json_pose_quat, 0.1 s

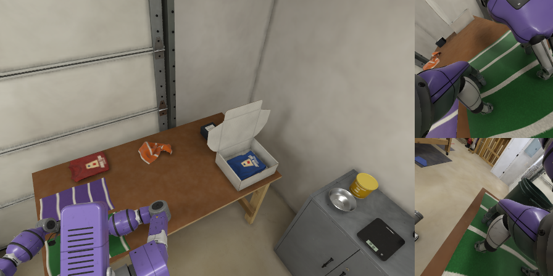R 383 55 15, 1 1 -100, 0 100 1, 49, tips 15 14 124, 21 79 125, 4 78 125, -13 80 121. L 531 59 15, 1 0 -100, 0 100 0, 49, tips 15 -15 124, 21 -79 125, 4 -78 125, -13 -80 122. Base. Camera -266 -147 1390, 58 -41 -70, -51 -86 8
{"right": {"position": [0.383, 0.055, 0.015], "rotation": [0.003, -0.001, 1.000, 0.003], "gripper": 0.049, "thumb": [0.015, 0.014, 0.124], "index": [0.021, 0.079, 0.125], "middle": [0.004, 0.078, 0.125], "ring": [-0.013, 0.080, 0.121]}, "left": {"position": [0.531, 0.059, 0.015], "rotation": [0.003, 0.000, 1.000, -0.002], "gripper": 0.049, "thumb": [0.015, -0.015, 0.124], "index": [0.021, -0.079, 0.125], "middle": [0.004, -0.078, 0.125], "ring": [-0.013, -0.080, 0.122]}, "base": [0.000, 0.000, 0.000]}

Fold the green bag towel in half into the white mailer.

{"right": {"position": [0.382, 0.054, 0.011], "rotation": [0.002, -0.001, 1.000, -0.001], "gripper": 0.051, "index": [0.021, 0.079, 0.126], "middle": [0.004, 0.080, 0.125]}, "left": {"position": [0.532, 0.060, 0.011], "rotation": [0.001, 0.000, 1.000, 0.000], "gripper": 0.050, "index": [0.020, -0.080, 0.125], "middle": [0.004, -0.080, 0.125]}}
